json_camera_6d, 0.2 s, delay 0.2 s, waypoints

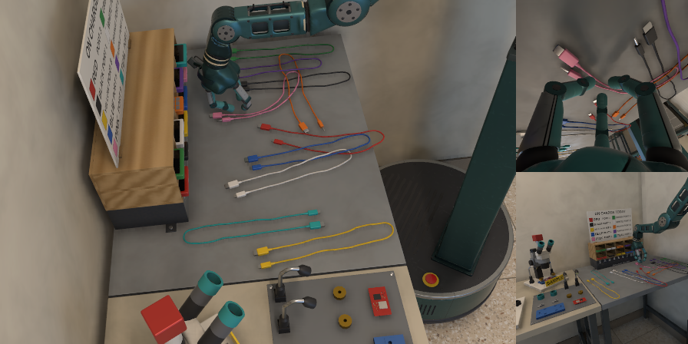R -51 -175 1443, 35 49 80, 87 -48 -8, 24, tips 0 -21 152, 17 10 152, -17 10 153. Base. Camera 1058, -6 -62 -78
{"arm": {"position": [-0.051, -0.175, 1.443], "rotation": [-0.344, -0.723, 0.599, 0.872, -0.483, -0.083], "gripper": 0.024, "thumb": [0.000, -0.021, 0.152], "index": [0.017, 0.010, 0.152], "middle": [-0.017, 0.010, 0.153]}, "base": [0.000, 0.000, 0.000]}

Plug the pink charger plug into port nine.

{"arm": {"position": [-0.050, -0.168, 1.452], "rotation": [-0.336, -0.726, 0.600, 0.875, -0.476, -0.086], "gripper": 0.023, "thumb": [0.000, -0.021, 0.153], "index": [0.017, 0.010, 0.153], "middle": [-0.017, 0.010, 0.153]}, "base": [0.000, 0.000, 0.000]}
